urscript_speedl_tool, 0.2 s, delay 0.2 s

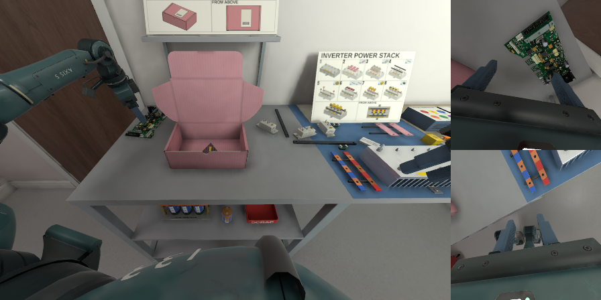R 375 220 184, -9 95 31, 95 17 -26, 40. L -335 279 530, 8 97 22, -56 -14 81, 100. Base. Head 15 42. Camera 1182, 0 67 74, 100 0 0

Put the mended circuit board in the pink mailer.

speedl(in_tool([0.000, 0.000, 0.000, 0.00, 0.00, 0.00]), a=5) # right
rq_move(162) # right
speedl(in_tool([-0.100, 0.113, 0.067, -0.06, 0.03, -1.54]), a=5) # left
rq_move(0) # left
set_base([0.000, 0.000, 0.00])
set_head([0.00, 0.00])
